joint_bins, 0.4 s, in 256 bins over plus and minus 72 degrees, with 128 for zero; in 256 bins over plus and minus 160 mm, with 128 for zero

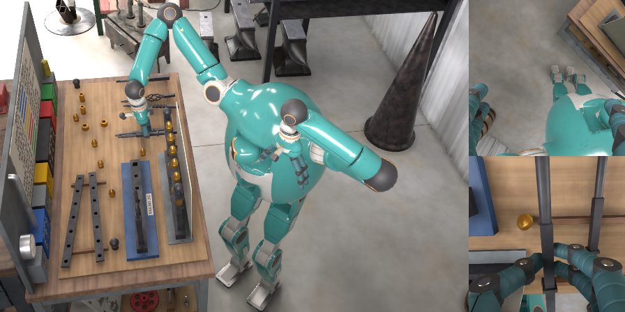R joints 32 133 -52 131 -61 53 -41, 218 -446 947, -11 8 -99, -63 -78 1, 5, tips 0 -10 144, 12 12 146, -12 12 146. L joints 132 80 -65 112 -42 113 -15, 276 207 1275, 0 0 -100, 0 -100 0, 126, tips 0 75 145, 12 -74 147, -12 -74 147. Torso joints 473. Base. Camera 1212 689 2446, -55 -39 -73, -63 78 6

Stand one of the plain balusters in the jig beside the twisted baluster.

131 129 128 127 125 126 119 0 128 128 128 128 128 128 128 128 128 128 128 128 128 128 128 128 255 128 128 128 128 128 128 128 128 128 128 128 128 128
